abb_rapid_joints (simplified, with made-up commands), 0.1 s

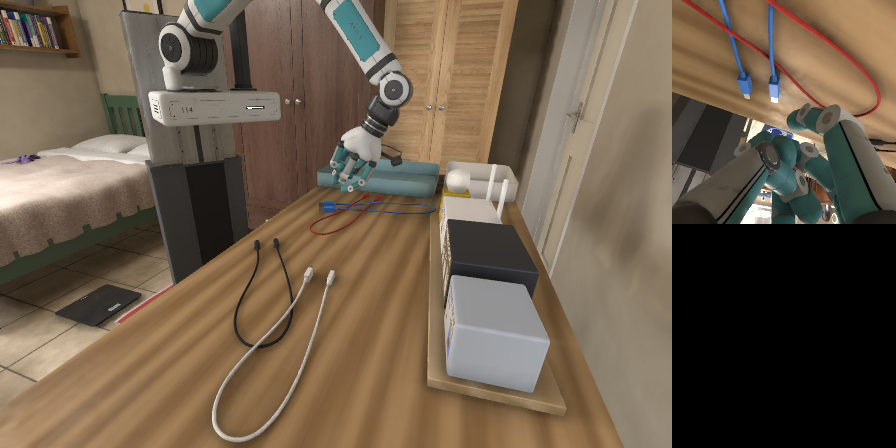R joints -33 50 92 -6 68 118, 455 227 929, -36 -35 -87, 20 -94 29, 16, tips 0 30 94, 17 -6 147, -1 -5 127, 7 -11 110, -17 -5 147. Torso joints 775. Base. Camera 1108 -239 1162, -75 52 -40, 57 82 1
MoveAbsJ [-32.8,49.5,92.2,-6.1,67.6,118.3], v10, fine, tool0;
g_MoveTo 16.3;
Set_thumb [0.0,30.3,93.6];
Set_index [17.2,-5.6,146.5];
Set_middle [-0.8,-4.8,126.7];
Set_ring [7.3,-11.1,110.1];
Set_little [-17.2,-5.5,146.8];
Set_torso [775.0];
Set_base [0.0,0.0,0.0];

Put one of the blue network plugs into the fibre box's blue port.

MoveAbsJ [-34.1,51.3,91.4,-7.6,69.2,129.2], v80, fine, tool0;
g_MoveTo 26.8;
Set_thumb [0.0,28.1,99.7];
Set_index [17.6,-6.1,146.1];
Set_middle [-9.2,-12.4,112.4];
Set_ring [12.3,-16.6,94.9];
Set_little [-17.6,-6.1,146.1];
Set_base [-0.1,-0.3,0.0];
